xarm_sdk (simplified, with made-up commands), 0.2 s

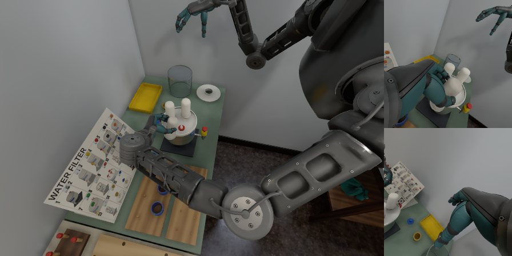R 509 -244 1254, 24 9 -97, 91 33 25, 96, tips 15 -12 123, 21 106 124, 4 106 125, -13 107 122. L 517 127 1061, -65 -50 -57, -64 76 5, 38, tips 15 -20 124, 23 -73 125, 6 -73 125, -10 -43 56. Base. Camera 374 519 1638, 8 -56 -82, -98 -19 3
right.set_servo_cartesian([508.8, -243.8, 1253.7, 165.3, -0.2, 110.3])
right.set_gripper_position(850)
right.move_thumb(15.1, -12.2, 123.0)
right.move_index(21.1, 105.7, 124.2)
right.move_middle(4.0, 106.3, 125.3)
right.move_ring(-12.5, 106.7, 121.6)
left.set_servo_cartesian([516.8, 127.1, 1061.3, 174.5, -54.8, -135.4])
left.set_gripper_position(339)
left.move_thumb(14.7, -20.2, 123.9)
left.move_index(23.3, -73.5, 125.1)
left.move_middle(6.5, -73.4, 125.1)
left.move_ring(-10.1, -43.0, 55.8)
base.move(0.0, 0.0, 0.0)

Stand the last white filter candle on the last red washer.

right.move_thumb(14.9, -12.0, 123.1)
right.move_ring(-12.6, 106.7, 121.6)
left.set_servo_cartesian([506.5, 102.1, 1071.0, 176.3, -61.4, -129.4])
left.set_gripper_position(210)
left.move_thumb(16.1, -37.6, 120.0)
left.move_index(22.4, -63.9, 123.3)
left.move_middle(6.2, -63.6, 122.1)
left.move_ring(-10.1, -43.0, 55.7)
base.move(-0.2, 0.1, 0.0)
